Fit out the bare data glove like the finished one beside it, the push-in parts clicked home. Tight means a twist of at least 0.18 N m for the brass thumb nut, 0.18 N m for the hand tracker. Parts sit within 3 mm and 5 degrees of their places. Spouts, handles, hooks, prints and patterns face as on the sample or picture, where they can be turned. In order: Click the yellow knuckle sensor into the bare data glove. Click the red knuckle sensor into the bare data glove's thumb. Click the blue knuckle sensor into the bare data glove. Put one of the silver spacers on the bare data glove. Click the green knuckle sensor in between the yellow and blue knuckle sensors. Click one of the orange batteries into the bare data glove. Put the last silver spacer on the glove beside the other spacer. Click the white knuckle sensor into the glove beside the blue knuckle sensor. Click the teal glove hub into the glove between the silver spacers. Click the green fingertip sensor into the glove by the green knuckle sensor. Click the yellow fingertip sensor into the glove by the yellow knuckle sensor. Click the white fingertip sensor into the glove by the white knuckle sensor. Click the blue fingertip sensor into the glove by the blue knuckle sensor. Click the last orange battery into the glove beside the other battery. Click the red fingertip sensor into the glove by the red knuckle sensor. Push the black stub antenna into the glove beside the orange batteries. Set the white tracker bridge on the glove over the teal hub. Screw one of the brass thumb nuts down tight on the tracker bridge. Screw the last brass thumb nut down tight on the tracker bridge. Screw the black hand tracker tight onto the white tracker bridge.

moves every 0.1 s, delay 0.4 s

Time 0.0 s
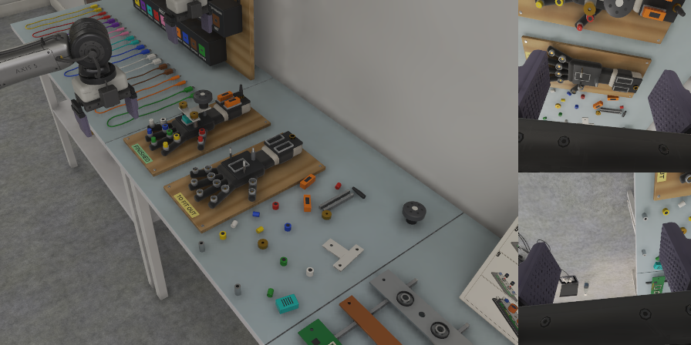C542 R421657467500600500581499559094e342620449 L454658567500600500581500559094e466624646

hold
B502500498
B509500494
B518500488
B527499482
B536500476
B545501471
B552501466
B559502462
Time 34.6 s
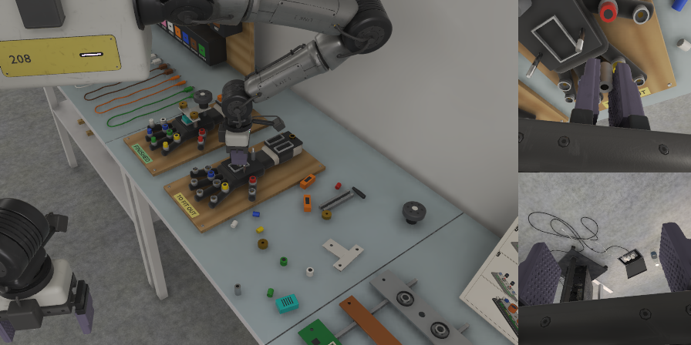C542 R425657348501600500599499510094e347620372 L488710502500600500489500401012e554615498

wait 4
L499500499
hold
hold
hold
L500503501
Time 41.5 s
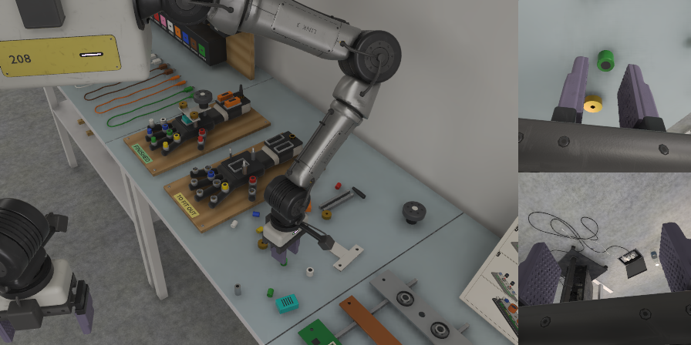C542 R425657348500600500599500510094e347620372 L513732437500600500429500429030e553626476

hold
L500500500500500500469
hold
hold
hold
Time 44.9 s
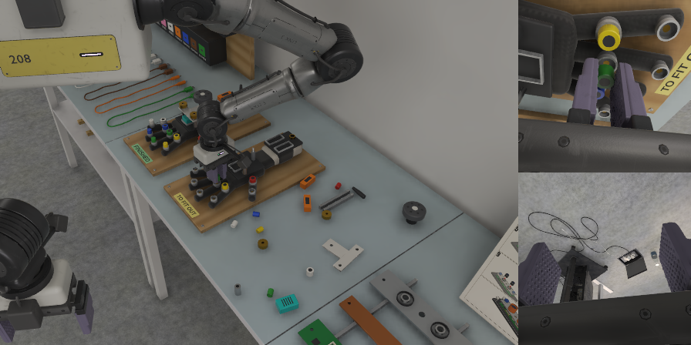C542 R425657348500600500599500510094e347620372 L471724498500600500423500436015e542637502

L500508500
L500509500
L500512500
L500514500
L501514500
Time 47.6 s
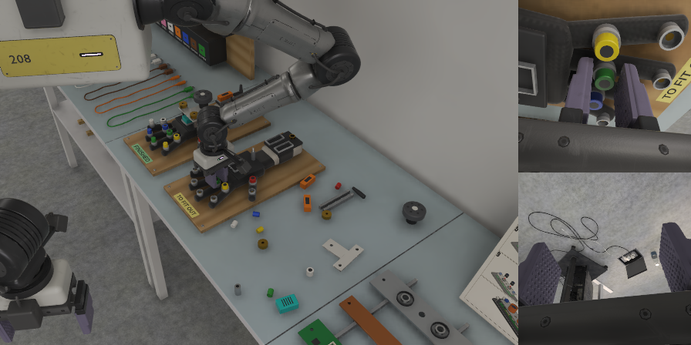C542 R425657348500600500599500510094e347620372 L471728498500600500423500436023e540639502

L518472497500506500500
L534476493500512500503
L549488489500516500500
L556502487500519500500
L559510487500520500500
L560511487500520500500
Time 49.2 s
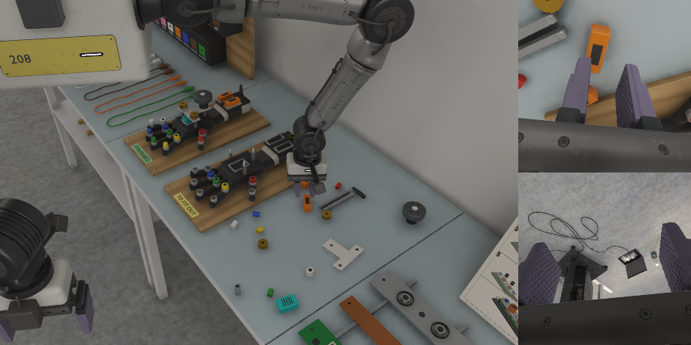C542 R425657348501600500599499510094e347620372 L530728485500600500400500501026e559605485

L500507501500501500500
L499514501
L499517501500502500500
L499516500
L500510500
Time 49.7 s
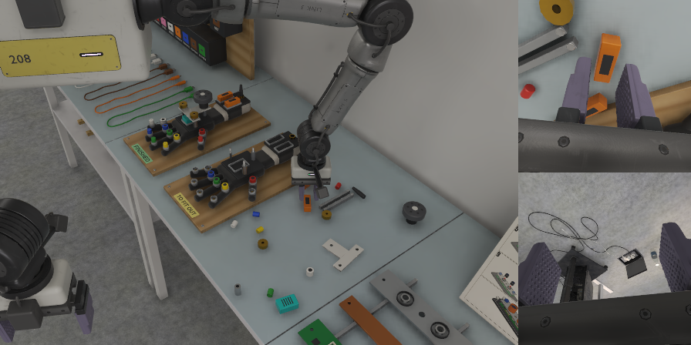C542 R425657348500600500599500510094e347620372 L531730485500600500400500502026e558606485

hold
hold
L500500500500500500473
L500500500
hold
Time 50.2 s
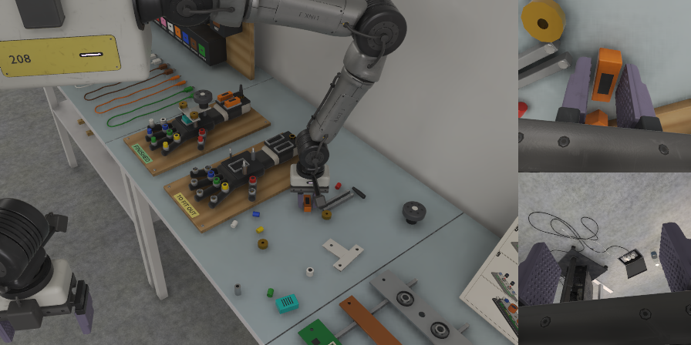C542 R425657348500600500599500510094e347620372 L530736485500600500400500504026e557612486

hold
hold
hold
hold
hold
L498489505500503500500
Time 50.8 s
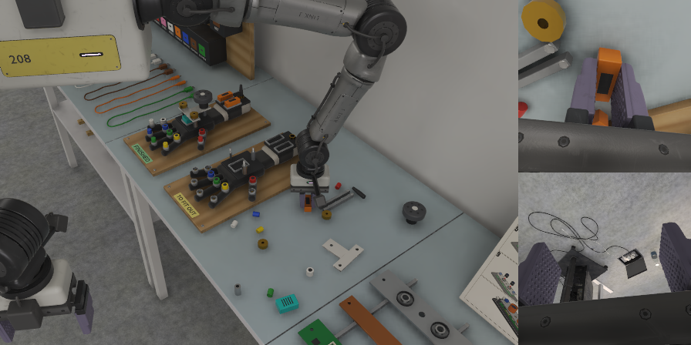C542 R425657348500600500599500510094e347620372 L530736485500600500400500504017e557612486

L496479512500508500500
L491474530500518499500
L485476546500528500500
L480477558500534500500
L480478560500536500500
L480480559500536500500
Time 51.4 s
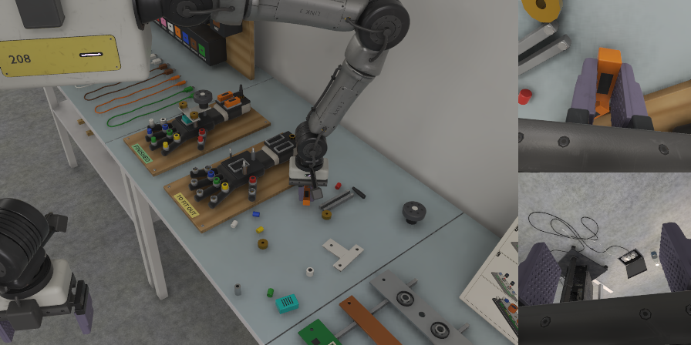C542 R425657348501600500599499510094e347620372 L529729490500600500401500516016e558607486

L481483556501535500500
L484491544501528500500
L490499530500519500500
L495503515500509501500
hold
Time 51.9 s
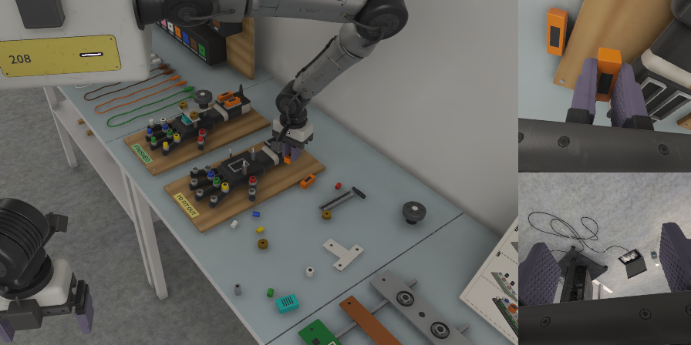C542 R425657348501600500599499510094e347620372 L520719517500600500425501566016e558605490

hold
hold
hold
L501502499
L501505499500501499500
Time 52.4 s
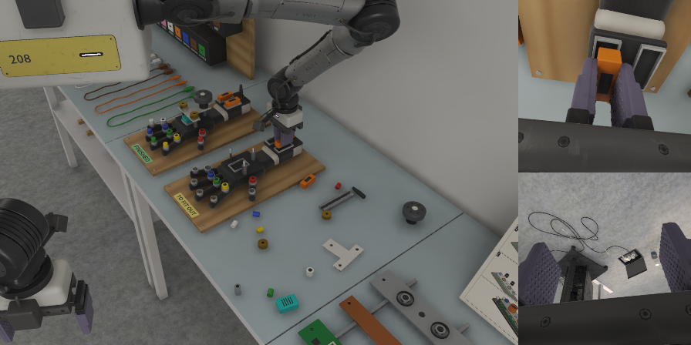C542 R425657348500600500599500510094e347620372 L516718528500600500442500582016e556609494

L500507500
L499507500500500500500
L500508500
L500509500
L500510500
L500513500
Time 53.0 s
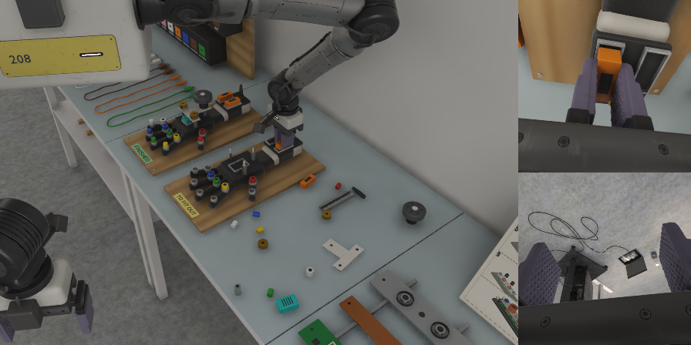C542 R425657348500600500599500510094e347620372 L517720528500600500443500582016e555610495

hold
hold
L500509500
L500504500
hold
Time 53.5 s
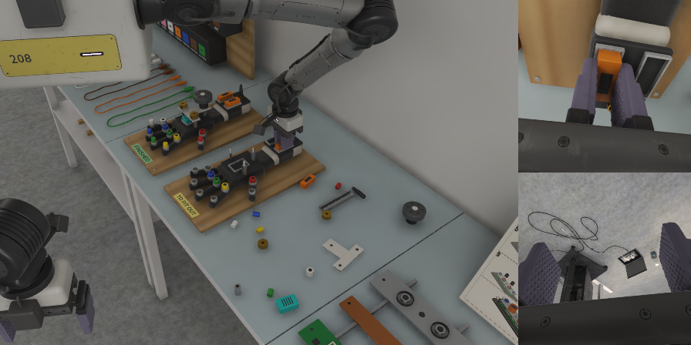C542 R425657348501600500599499510094e347620372 L516721528500600500443500582016e555611495

L500503500
hold
hold
L500501500
L500499500
hold
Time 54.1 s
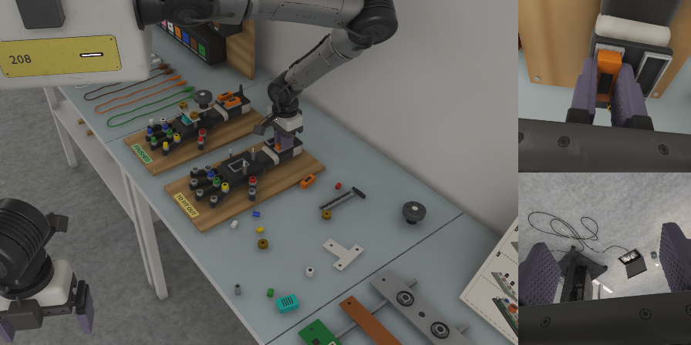C542 R425657348500600500599500510094e347620372 L516721528500600500443500582016e555611495

hold
hold
L500499500500500500510
L500499500500500500508
hold
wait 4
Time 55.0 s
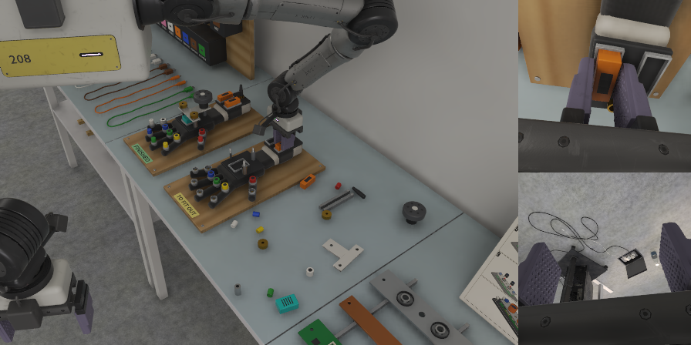C542 R425657348500600500599500510094e347620372 L516721528500600500443500582026e555611495

hold
L500489499
L499479496500499500500
L495479479500493500500
L490487460500487500503
L485497445499483500500
L484503441500482500500
L484507440500481500500
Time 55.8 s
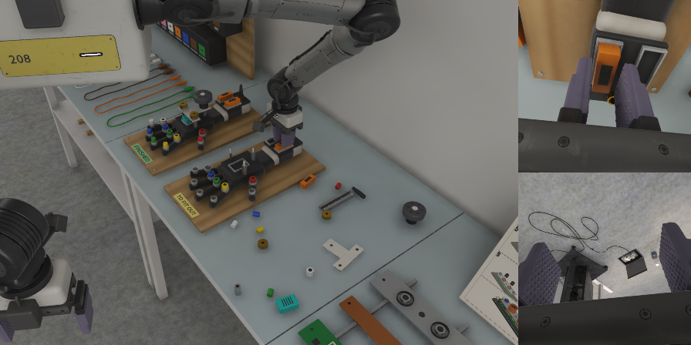C542 R425657348500600500599500510094e347620372 L516715527500600500442500581024e557606493

L484507440500481500500
L484507440500481500500
L485507440500481500500
L484507440499481500500
L484507440500481500500
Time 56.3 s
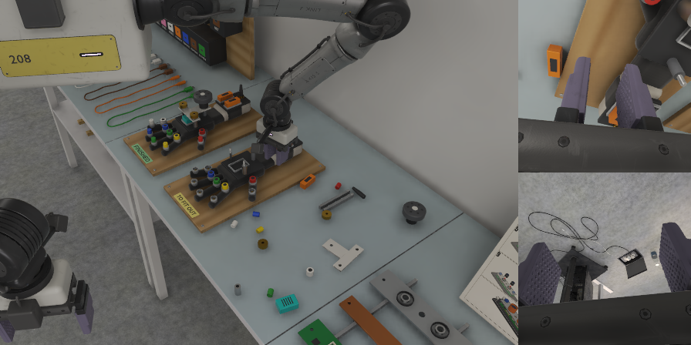C542 R425657348500600500599500510094e347620372 L509715499500600500420500560027e558605488

L484507440500481500500
L484507440500481500500e492531483
L484507440500481500500
L484507439500481500500
L484507440500481500500
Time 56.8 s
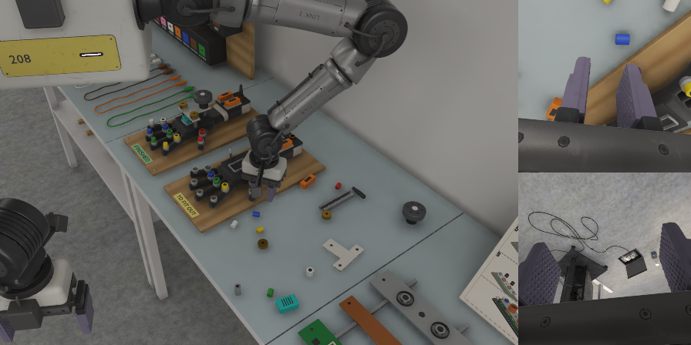C542 R425657348500600500599500510094e347620372 L501718471500600500406500533027e557614485

L485507441499482500500
L485507443499482500500
L486508448500483500500
L489511460500487500500
L494512475500492500500
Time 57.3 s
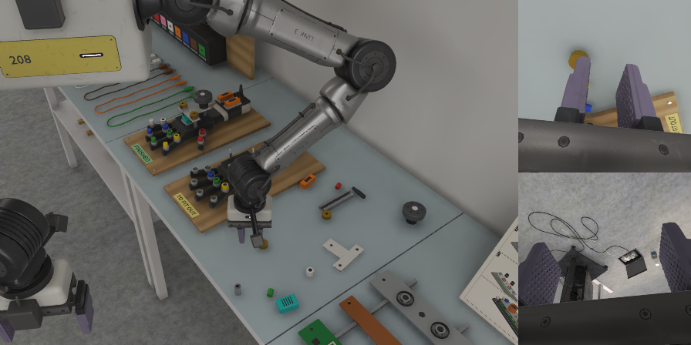C542 R425657348500600500599500510094e347620372 L493722440500600501400500500027e551630475

L498508489
hold
hold
hold
L500508501
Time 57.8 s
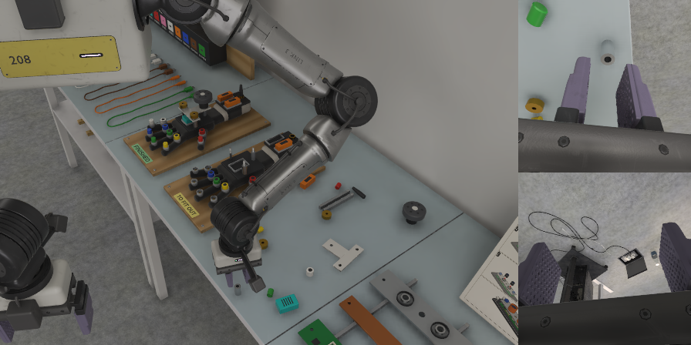C542 R425657348500600500599500510094e347620372 L486727417500600501403500475027e542644465

L500514501
L499518502
L500516501
L500510501
hold
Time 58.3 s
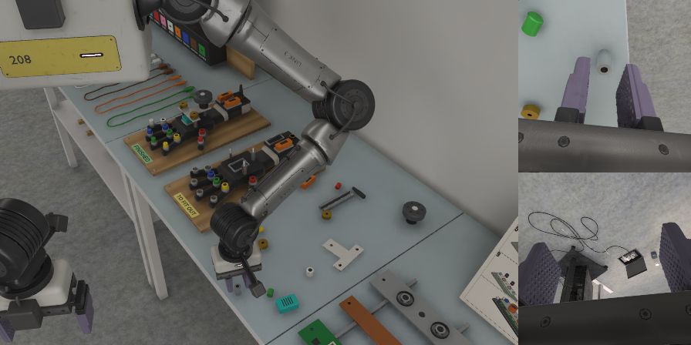C542 R425657348500600500599500510094e347620372 L486730417500600501403500474027e541646464

hold
L500500500500500500472
hold
hold
hold
hold
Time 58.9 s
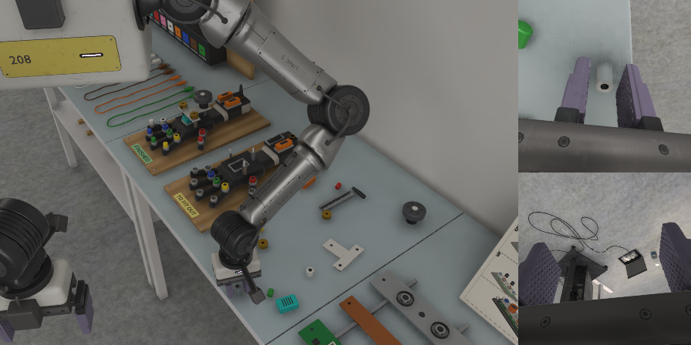C542 R425657348500600500599500510094e347620372 L486735417500600500403500474027e539648464

hold
hold
hold
L500489505500498500500
L499480513500496500500
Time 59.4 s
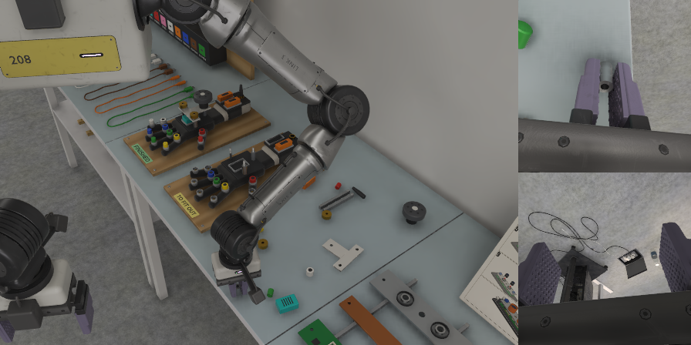C542 R425657348500600500599500510094e347620372 L486735417500600500403500474012e539648464

L499477533500490499500
L497482552500485500500
L495485564500481500500
L495486567500480500500
L494486566500480500500
L494486566500480500500
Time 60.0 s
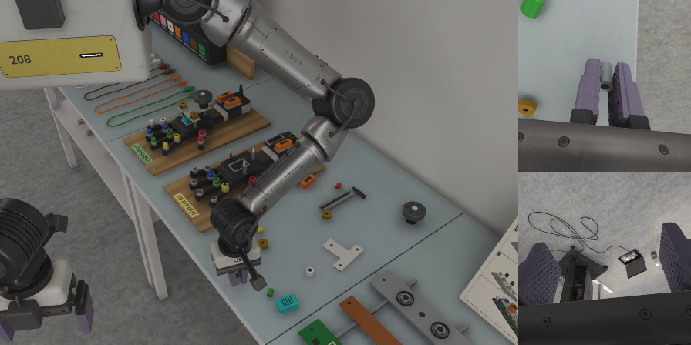C542 R425657348501600500599499510094e347620372 L486728423500600500405500468012e542644468

L495486567501480500500
L495486567501480500500e504478533
L495487567500480500500
L495487567500479500500
L495486567500479500500
